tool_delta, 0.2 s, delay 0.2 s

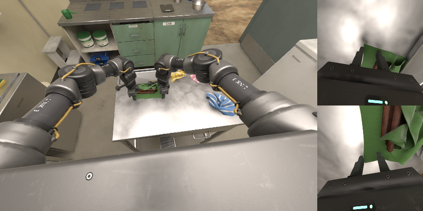R 26 682 483, -1 100 0, -28 0 96, 37. L -176 682 469, 0 100 1, -11 -1 99, 36. Base. Head -7 60. Camera 1535, 0 87 50, 100 0 0

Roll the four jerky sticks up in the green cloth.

R499500503501500500501 L500500503500500500503 B500500500
